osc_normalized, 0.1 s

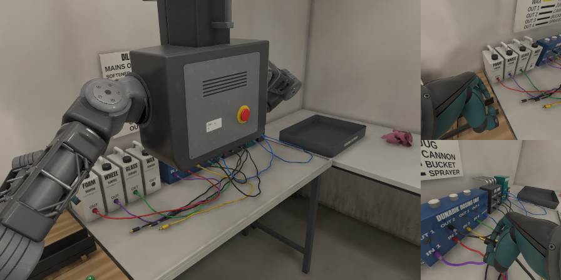R 341 -325 160, 47 15 -87, 29 -96 -1, 2, tips 19 34 106, 19 57 107, 6 45 63, -10 43 55. L 300 274 249, -20 -41 -89, -98 8 18, 11, tips 17 -29 106, 17 -66 108, 7 -43 74, -10 -40 66. Base. Camera -588 515 789, 68 -62 -39, -69 -73 -3

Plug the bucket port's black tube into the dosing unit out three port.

[0.093, -0.087, -0.026, -0.003, 0.040, -0.101, 1.00, 0.000, 0.000, 0.000, 0.000, 0.000, 0.000, 0.000, 0.000, 0.000, 0.000, 0.000, 0.000, 0.000, 0.000, 0.000, 0.000, 0.000, 0.000, 0.77, 0.000, 0.000, 0.000, 0.000, 0.000, 0.000, 0.000, 0.000, 0.000, 0.000, 0.000, 0.000, 0.000, 0.000, 0.000]
